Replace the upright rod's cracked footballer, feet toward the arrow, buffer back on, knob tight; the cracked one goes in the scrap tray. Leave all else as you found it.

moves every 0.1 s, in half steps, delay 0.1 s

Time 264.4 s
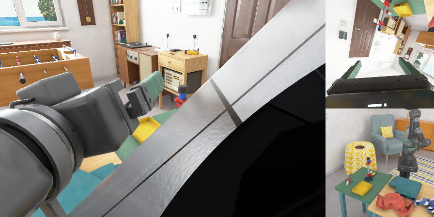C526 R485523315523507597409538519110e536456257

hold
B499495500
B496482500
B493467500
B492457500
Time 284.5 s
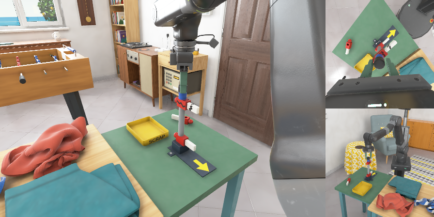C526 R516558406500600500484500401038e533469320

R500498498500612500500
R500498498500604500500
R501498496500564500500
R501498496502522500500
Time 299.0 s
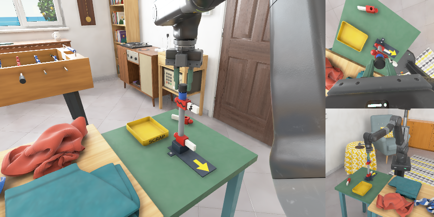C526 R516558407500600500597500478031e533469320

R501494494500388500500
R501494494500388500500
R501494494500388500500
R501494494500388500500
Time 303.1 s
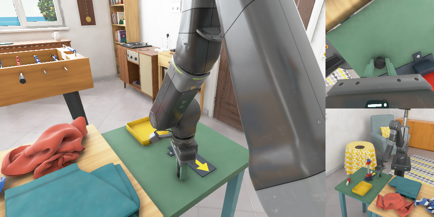C526 R514620372500600500478500598031e519479330

hold
hold
hold
R500498500
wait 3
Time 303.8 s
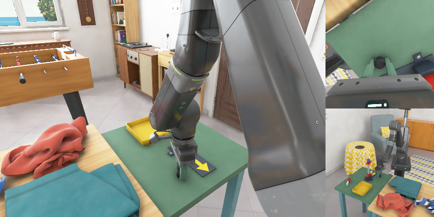C526 R514620373500600500478500598031e519479331

R500500498500500500517
hold
hold
hold
hold
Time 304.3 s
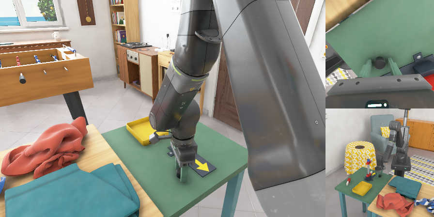C526 R514621373500600500478500598048e519479331

hold
R500472498
R498442500500504502500
R489410506501520506500
R475392516500540510500
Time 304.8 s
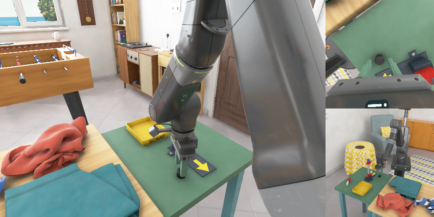C526 R514613373499600500481500598048e521476327

R461380524499560516500
R456378531501572518500
R455376537504578521500
R458376541507578519500
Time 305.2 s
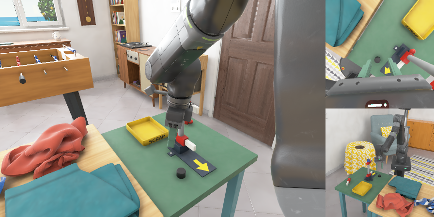C526 R505587379488599504527499596048e530466313

R473378548509578518500
R492382557513578517500
R525398567516576515500
R555422570516572513497
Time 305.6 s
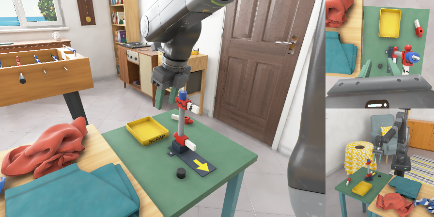C526 R501561391482596522576499565048e536461301

R572460565515562509497
R570494553513550506497
R544528536508530501500
R518548523504510499500
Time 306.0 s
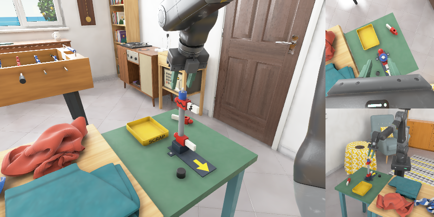C526 R515554404489592537596501527045e540460300

R504548515
R501534506
R500518500
R500506498500500500460
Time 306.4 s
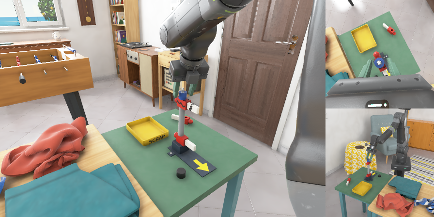C526 R516563407490592538597500526045e538462306

R500500498500500500460
R500498498500500500460
hold
R498498498500500500468
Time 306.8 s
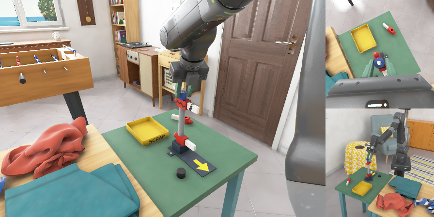C526 R516564407490592538597500526026e538462307

hold
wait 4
R500480498
R500462498
R501448496
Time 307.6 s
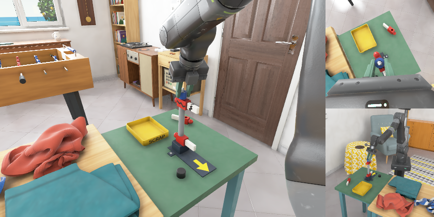C526 R516562407490592538597500526025e538462306

R501444496
R493444493
R482454489500498500500
R466484476500494500500
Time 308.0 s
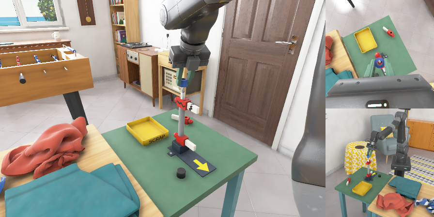C526 R516551407490592538597500526025e540460301

R451516467500490500500
R442554461500486500500
R440584461500484502500
R447604466500484502500
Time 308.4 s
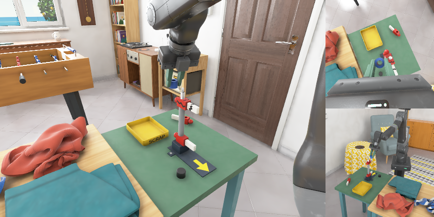C526 R506554401488592537595499532025e538460299

R458612472500482500500
R467616478502482500500
R473618479502482502500
R475618479500482502500
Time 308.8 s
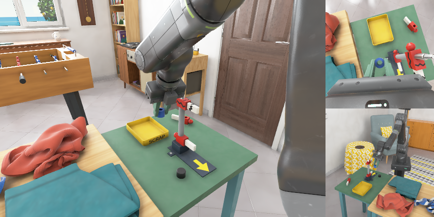C526 R496578395483592536590499544025e529464307

R477618482500484500500
R482614487500486500500
R488604490500490500500
R493580493
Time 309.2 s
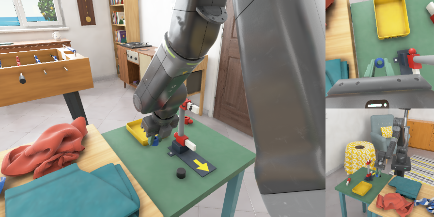C526 R491604391479592533584500555025e519474321

R499558496500498500500
R501538496
R500524498
R500510498
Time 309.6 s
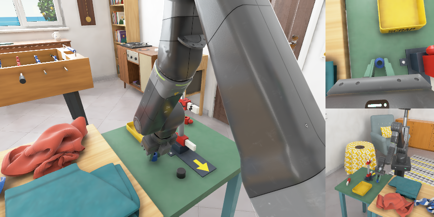C526 R490619391478592532582500557025e512483331

hold
hold
R500498498500500500521
hold
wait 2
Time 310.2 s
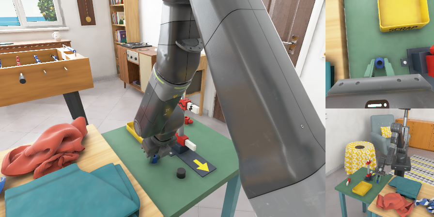C526 R490620391478592532582500557025e511483331

hold
hold
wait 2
R505474493
R510448488
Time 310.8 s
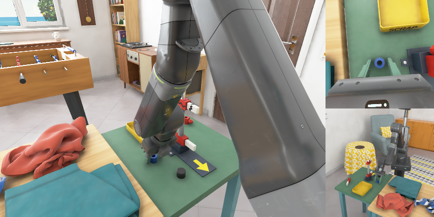C526 R490620391478592532582500557046e512483331

R519418483502500500500
R525396484
R531382485502498502500
R535378488
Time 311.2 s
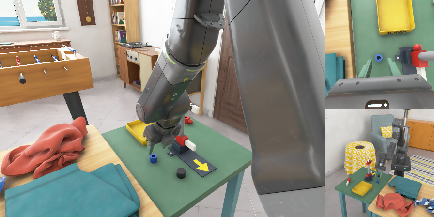C526 R494603388478592533582500557046e520472319

R538378490
R541378495502498500500
R546380502
R551384513
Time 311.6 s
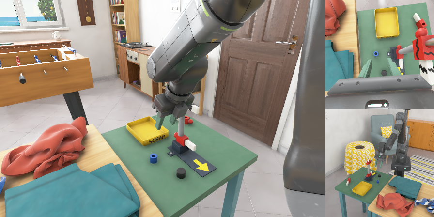C526 R502577386476591534581500558046e535461301

R558398530500498500500
R561416545502498500497
R554450554502498500500
R541488554
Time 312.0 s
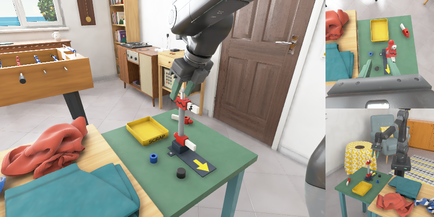C526 R514555392475590534581500559046e544458292

R518532548
R500562536
R492570525
R491562515
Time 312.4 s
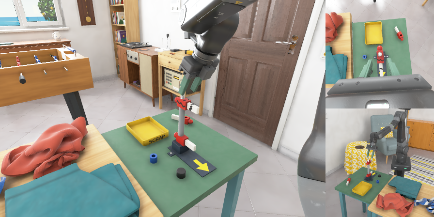C526 R519560403475590534580500560043e543460302

R493544507
R493528503
R498514502
R500506500500500500460
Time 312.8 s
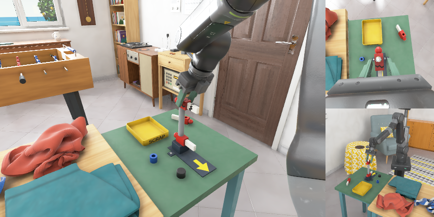C526 R517570405475590534580500560043e540463309

R500500498500500500460
R498498498500500500460
hold
R500498498500500500467
